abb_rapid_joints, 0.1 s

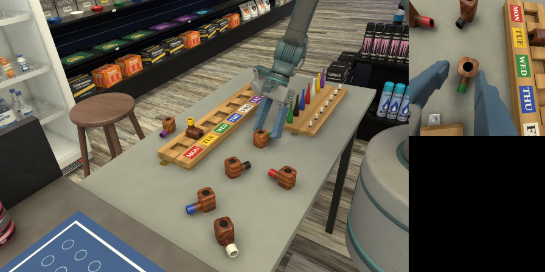R joints 9 42 118 53 39 32, 491 53 43, -2 50 -86, 100 3 0, 55. Torso joints 248. Base. Camera -75 642 559, 69 -47 -55, -60 -80 -8
MoveAbsJ [8.8,42.3,117.8,52.6,38.6,32.2], vmax, fine, tool0;
g_MoveTo 55.1;
Set_torso [248.1];
Set_base [0.0,0.0,0.0];

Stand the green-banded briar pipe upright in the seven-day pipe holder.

MoveAbsJ [8.8,44.7,117.4,55.0,37.2,29.6], vmax, fine, tool0;
Set_base [0.1,0.0,0.0];
